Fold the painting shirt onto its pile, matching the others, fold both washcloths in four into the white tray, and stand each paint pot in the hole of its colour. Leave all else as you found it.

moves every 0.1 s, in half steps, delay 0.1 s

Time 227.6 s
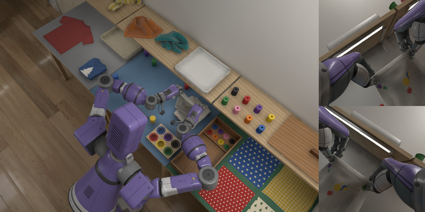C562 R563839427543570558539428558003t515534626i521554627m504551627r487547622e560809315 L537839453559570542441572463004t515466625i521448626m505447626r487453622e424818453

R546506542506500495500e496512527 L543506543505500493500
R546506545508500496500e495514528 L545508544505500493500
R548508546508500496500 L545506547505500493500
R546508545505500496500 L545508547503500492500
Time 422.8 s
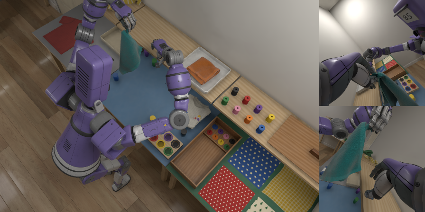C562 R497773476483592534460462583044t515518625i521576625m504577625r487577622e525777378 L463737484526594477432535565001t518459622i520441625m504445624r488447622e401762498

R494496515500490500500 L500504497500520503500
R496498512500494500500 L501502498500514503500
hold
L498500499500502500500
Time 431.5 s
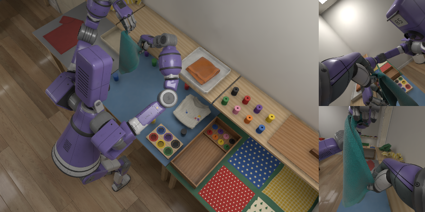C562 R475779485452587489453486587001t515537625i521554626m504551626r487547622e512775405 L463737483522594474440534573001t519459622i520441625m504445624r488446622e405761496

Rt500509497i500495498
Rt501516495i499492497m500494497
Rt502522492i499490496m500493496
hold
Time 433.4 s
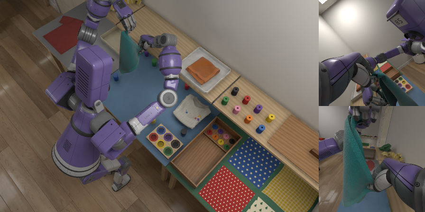C562 R475779485452587489453486587000t515538625i521552626m503549626r487547622e512775405 L463737483522594474440534573001t519459622i520441625m504445624r488446622e405761496

R512492487503514495500 L493506503500482500500
R514490483506516495500 L490508503500478500500e462514515
R516488482507518493500 L488510504500476500500
R514488483507518493500 L488510504500476500500
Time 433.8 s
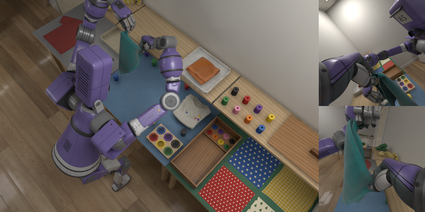C562 R477778483454589495460485590000t515538625i521552626m503549626r487547622e515775400 L462738484525594476433534566001t518459622i520441625m504445624r488446622e400763499

R513488485507520493500 L489512505500476500500
R513488485506518495500 L489510505500476500500
R513488485506518495500 L491512506500476500500
R512490484506518495500 L491510506500476500500
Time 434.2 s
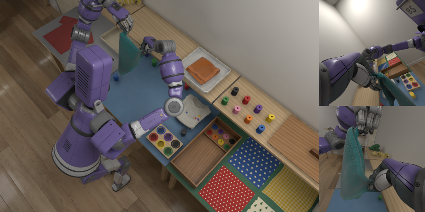C562 R480775480459591506473482595000t515538625i521552626m503549626r487547622e520773390 L459741485529594482421534551001t518459622i520441625m504445624r488446622e391767502

R509490484506518492500 L490512507500476500500
R508488486506518492500 L490512507500476500500
R508488486503520492500 L491514509500476500500
R508488486503520492500 L491514509500476500500
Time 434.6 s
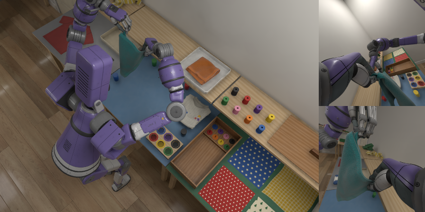C562 R482774477465592514483479596000t515538625i521552626m503549626r487547622e522771385 L458743486531594486414534539001t518459622i520441625m504444624r488446622e386769502

R506488485503520492500 L490512507500476500500
R504488483503520492500e502476470 L489514509500476500500
R502488484503520492500e500474473 L490514507500476500500
R502488484503520492500e500478473 L490514507500476500500
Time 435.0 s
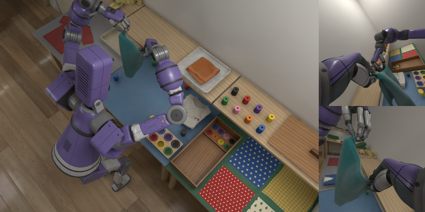C562 R484771474472594521496477597000t515538625i521552626m503549626r487547622e523767379 L456746488533594492409534523001t517458622i520441625m504444624r488446622e380771503

R502488484504520491500e497476476 L489514509500476500500e463504496
R502488484504520491500e496476478 L489514509500476500500
R500488486503520492500e496476478 L489514509500476500500
R499488487503518492500 L489514509500476500500
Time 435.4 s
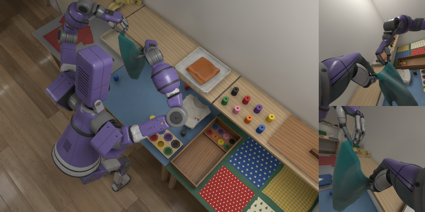C562 R484769471481594527509474596000t515538625i521552626m503549626r487547622e522762374 L454749490534594498406534507001t517458622i520441625m504444624r488446622e373772502

R501490488501520491500 L489514512500476500500
R499490487501522491500 L489514512500476500500
R496486488500522493500 L489512512500476500500
R496488488500522493500 L489512509500476500500
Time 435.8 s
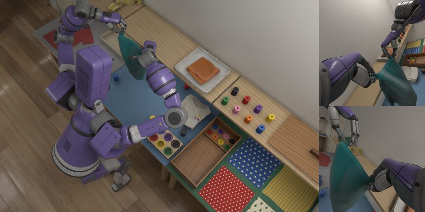C562 R485767469491595530521472594000t515538625i521552626m503549626r487547622e521757371 L451752493534594504406534491001t517458622i520441625m504444624r488446622e368773502

R496488488499522492500t502520493 L489514512500476500500
R496488488499522492500 L489514512500476500500
R495488489501522491500 L489514512500476500500
R495490489501522491500 L489512512500474500500
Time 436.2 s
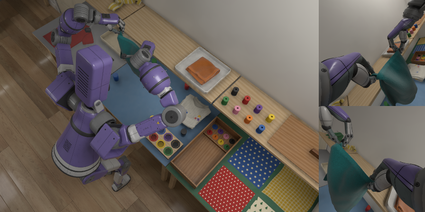C562 R484764466500595531534471590000t515538625i521552626m503549626r487547622e518751371 L449755495533594509409534475001t516458622i520441625m504444624r488446622e364774501

R495490489499522492500 L490512515500474500500
R495488489499522492500t502520493e483484520 L490512515500476500500
R493488490499522492500e485488524 L488514513500476500500
R493490490500522493500e485488524 L490512515500476500500
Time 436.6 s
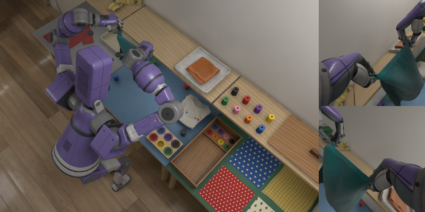C562 R484762464511595530546468583000t514539625i521552626m503549626r487547622e514746373 L447757498531594515415534460001t516458622i520441625m504443624r488446622e362774501

R493488493500518493500e486488520 L491510513502480501500
R495494494499514494500m502493497e490494517 L493508510502486501500
Re495498511 L497504505500492500500
L499500502
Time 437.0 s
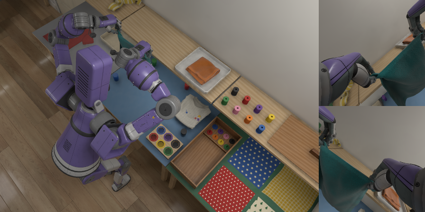C562 R483760462519594528554466577000t514539625i521552626m503549626r487547622e511744377 L445760501528594519421534448001t516458622i520441625m504443624r488446622e361774500

hold
hold
hold
hold
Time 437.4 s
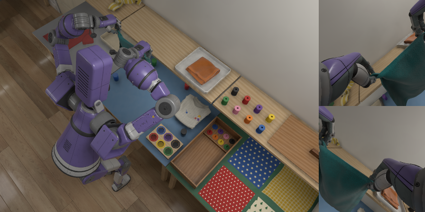C562 R483760462520594528555466576000t515539625i521552626m504549626r487547622e511744378 L445760501528594520422534447001t516458622i520441625m504443624r488446622e361774500

hold
hold
hold
hold
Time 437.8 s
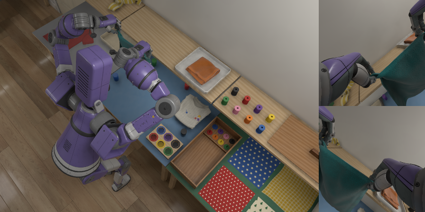C562 R483760462520594528555466576000t515539625i521552626m504549626r487547622e511744378 L445760501528594520422534447001t516458622i520441625m504443624r488446622e361774500

hold
hold
hold
hold
R499512502500502500500 L499512502500498500500
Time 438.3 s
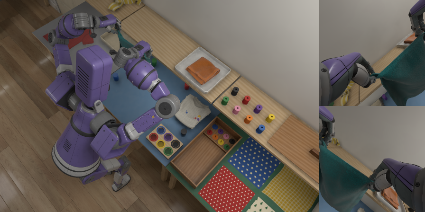C562 R483760462520594528555466576000t515539625i521552626m504549626r487547622e511744378 L445760501528594520422534447001t516458622i520441625m504443624r488446622e361774500

R498526503 L498528503502498501500
R497542508500504500500 L497544508500496503500
R496552512500506500500 L496552509500494503500
R496558512500506500500 L497556510502494501500
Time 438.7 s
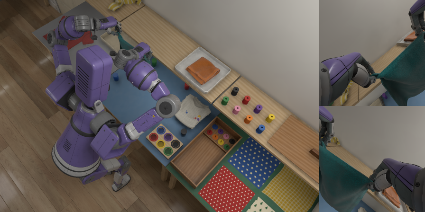C562 R482764463520594528556466575000t515539625i521552626m504549626r487547622e512746379 L444765502527594521423534446001t516458622i520441625m504443624r488446622e359776500

R497558510500506500500 L497556510502494501500
R499556509500506500500 L499556509502494501500
R499558509500506500500e502514518 L501558508503494502500
R501556508500508500500e503514517 L503558510502494501500
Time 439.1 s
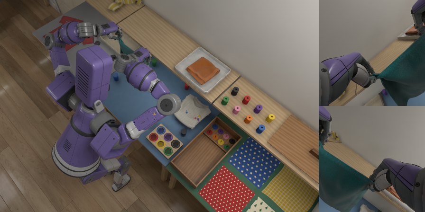C562 R482776465521594527560466573000t515539625i521552626m504549626r487547622e513750383 L444776504525594523425534443001t516458622i520441625m504443624r488446622e353781499

R503556510500506500500e503516517 L504558508502494501500
R504558508500504500500 L504558508
R507558507 L505556506502498501500
R508558506 L508558506502498501500
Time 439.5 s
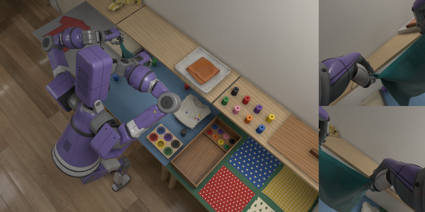C562 R483789467522594526563466570000t515539625i521552626m504549626r487547622e514754388 L445789506523594525427534441001t516458622i520441625m504443624r488446622e349785497

R509558509 L509558509502498501500
R509556509501500498500 L509556509502500501500
R509556509e507526510 L509556509
R510556510e506524509 L510556510502500501500
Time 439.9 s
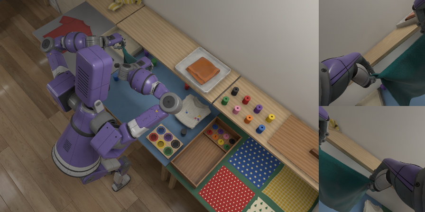C562 R484801469523594526562465570000t515539625i521552626m504549626r487547622e516761390 L446801508522594526427534441001t516458622i520441625m504443624r488446622e347788496

R512556511e506526509 L512556511504500501500
R512556511 L512556511e498508499
R512556511503500500500 L512554511
R513554512 L512552514502500501500
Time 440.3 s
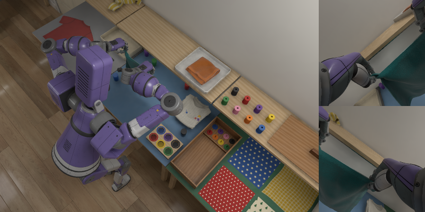C562 R486811471523594526562465570000t515539625i521552626m504549626r487547622e517765391 L448811509522593528427535441001t516458622i520441625m504443624r488447622e347790496

R513554512 L513556512502500504500
R516554516 L515556513
R516554516499500502500 L517554514503500502500
R517554517e501528508 L517554517502500504500
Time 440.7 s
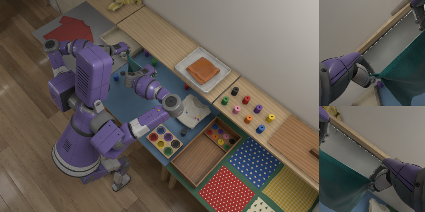C562 R489822473523593527562464570000t515539625i521552626m504549626r487547622e518772393 L451822512520593529426534442001t516458622i520441625m504443624r488447622e348793497

R519554518e497524510 L519554518502500504500
R520550520 L522550521502500504500
R524546522499500502500 L524546522502500504500
R529542525496500502500 L527542527499500504500
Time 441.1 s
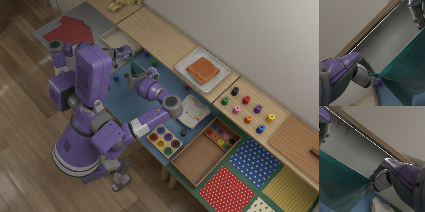C562 R493833477523594527562465570000t515539625i521552626m504549626r487547622e519778395 L455833516518593531425533442001t516458622i520441625m504443624r488447622e353797498

R531534529496500502500 L529534528499500504500
R527524527498500503500 L527524527499498504500
R521516522498500503500 L524516522498498503500
R512506514 L512508514
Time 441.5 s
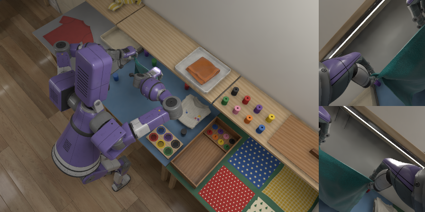C562 R499841482521595524563468571000t515539625i521552626m504549626r487547622e519783396 L461841521514594530425530442001t516458622i520441625m504443624r488447622e359800500

R504502505 L504502505
R500500500
hold
hold
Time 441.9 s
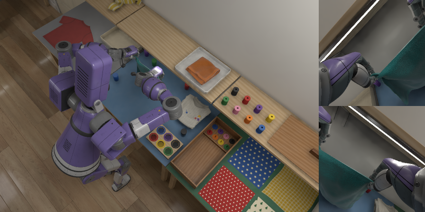C562 R500842484520595523563469571000t515539625i521552626m504549626r487547622e519784396 L462842523514595530425529441001t516458622i520441625m504443624r488447622e361801501

hold
hold
hold
hold
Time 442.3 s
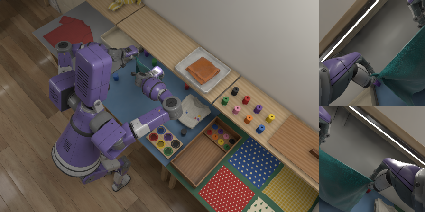C562 R500842484520595524563469571000t515539625i521552626m504549626r487547622e519784396 L462842523514595530425529441001t516458622i520441625m504443624r488447622e361801501

hold
hold
hold
hold
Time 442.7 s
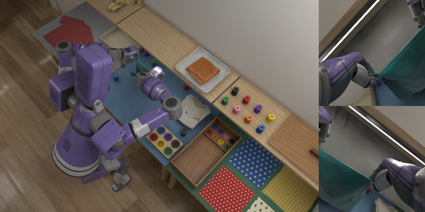C562 R500842484520595524563469571000t515539625i521552626m504549626r487547622e519784396 L462842523514595530425529441001t516458622i520441625m504443624r488447622e361801501

hold
hold
hold
hold
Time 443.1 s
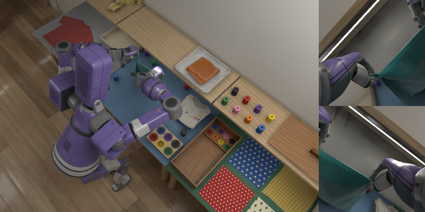C562 R500842484520595524563469571000t515539625i521552626m504549626r487547622e519784396 L462842523514595530425529441001t516458622i520441625m504443624r488447622e361801501

hold
hold
hold
hold
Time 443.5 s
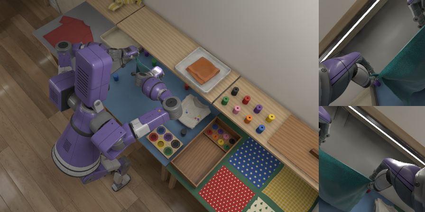C562 R500842484520595524563469571000t515539625i521552626m504549626r487547622e519784396 L462842523514595530425529441001t516458622i520441625m504443624r488447622e361801501

hold
hold
hold
hold
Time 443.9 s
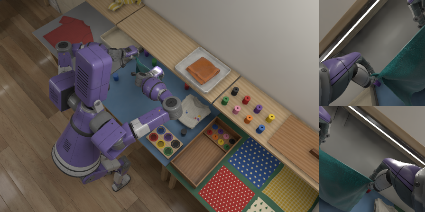C562 R500842484520595524563469571000t515539625i521552626m504549626r487547622e519784396 L462842523514595530425529441001t516458622i520441625m504443624r488447622e361801501

hold
hold
hold
hold
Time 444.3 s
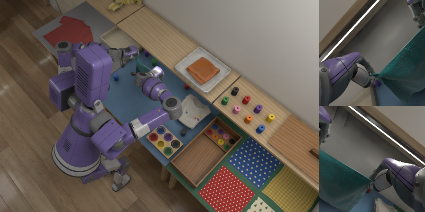C562 R500842484520595524563469571000t515539625i521552626m504549626r487547622e519784396 L462842523514595530425529441001t516458622i520441625m504443624r488447622e361801501

hold
hold
hold
hold
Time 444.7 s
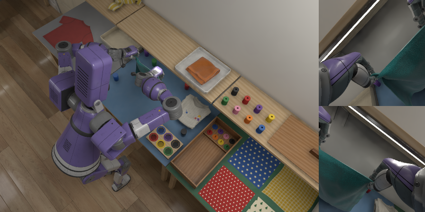C562 R500842484520595524563469571000t515539625i521552626m504549626r487547622e519784396 L462842523514595530425529441001t516458622i520441625m504443624r488447622e361801501

hold
hold
hold
hold
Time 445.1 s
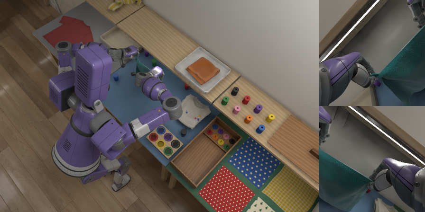C562 R500842484520595524563469571000t515539625i521552626m504549626r487547622e519784396 L462842523514595530425529441001t516458622i520441625m504443624r488447622e361801501

R500502500 L500508500
R500506500 L500516500
R501510498499500502500e498496503 L501526498499500502500
R501510498e499498502 L501528498
